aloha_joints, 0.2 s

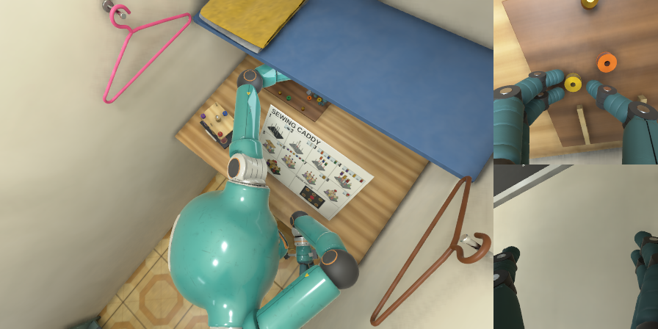R joints 136 -11 -124 101 131 -114 39, 266 -113 109, 17 -99 -1, 35 7 -93, 126, tips 0 -75 146, 12 74 147, -12 74 147. L joints -23 85 37 82 -89 82 113, 293 680 31, 1 0 -100, -65 76 -1, 25, tips 0 21 145, 12 -21 146, -12 -21 146. Torso joints 415. Base. Camera 162 35 1073, -15 28 -95, 99 10 -13
[-0.407, 1.475, 0.644, 1.439, -1.550, 1.431, 1.978, 0.19, 0.000, 0.021, 0.145, 0.012, -0.021, 0.146, -0.012, -0.021, 0.146, 2.370, -0.186, -2.166, 1.766, 2.279, -1.994, 0.676, 1.00, 0.000, -0.075, 0.146, 0.012, 0.074, 0.147, -0.012, 0.074, 0.147, 0.415, 0.000, 0.000, 0.000]

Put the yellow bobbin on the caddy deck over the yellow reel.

[-0.399, 1.474, 0.625, 1.436, -1.551, 1.418, 1.977, 0.12, 0.000, 0.016, 0.145, 0.012, -0.017, 0.146, -0.012, -0.015, 0.146, 2.370, -0.186, -2.166, 1.766, 2.279, -1.994, 0.677, 1.00, 0.000, -0.075, 0.146, 0.012, 0.074, 0.147, -0.012, 0.074, 0.147, 0.415, 0.000, 0.000, 0.000]
